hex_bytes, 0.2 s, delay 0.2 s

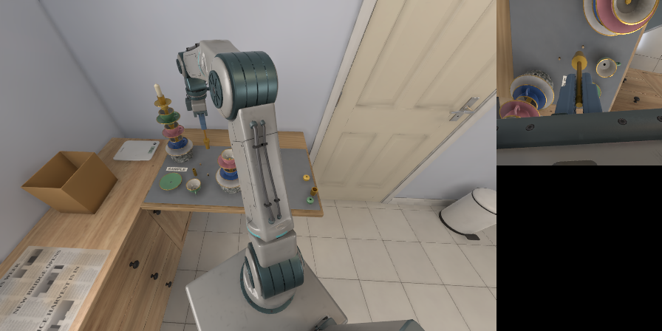R -179 425 605, -1 100 -1, 23 0 -97, 7. Base. Head -31 48. Camera 1554, 0 74 67, 100 0 0

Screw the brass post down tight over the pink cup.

87091174C7F880B540FFF800800800800800
